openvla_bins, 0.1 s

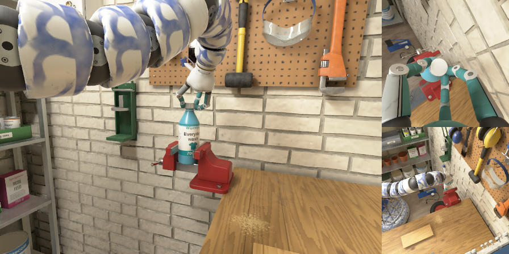R 12 -78 709, -20 62 76, 96 -3 27, 22, tips 0 -38 146, 3 6 144, -11 5 141. Camera 1171, 2 -99 -17

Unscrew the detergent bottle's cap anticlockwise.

128 128 128 128 130 129 51 128 126 128 130 129 128 126 129 128
